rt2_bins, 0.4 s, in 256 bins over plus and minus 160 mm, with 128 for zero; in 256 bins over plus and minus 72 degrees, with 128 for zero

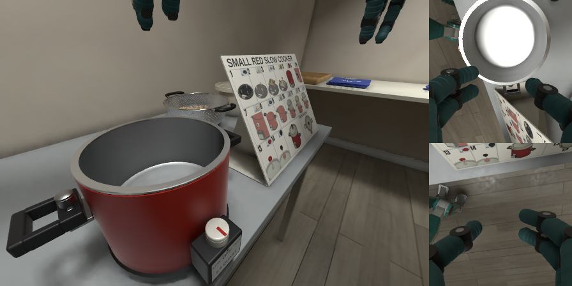R 440 -378 303, 0 -1 -100, 43 -90 0, 40, tips 0 -29 146, 12 28 147, -12 28 147. L 420 -25 314, -4 -2 -100, 98 21 -5, 51, tips 0 36 145, 12 -32 146, -12 -32 146. Base. Head -17 29. Camera 195 -26 273, 84 -25 -48, -29 -96 0

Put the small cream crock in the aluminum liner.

0 128 128 128 128 128 128 174 128 128 128 128 128 128 128 128 128 128 128 128 128 128 128 155 128 126 128 128 126 128 128 127 128 148 100 128 128 128
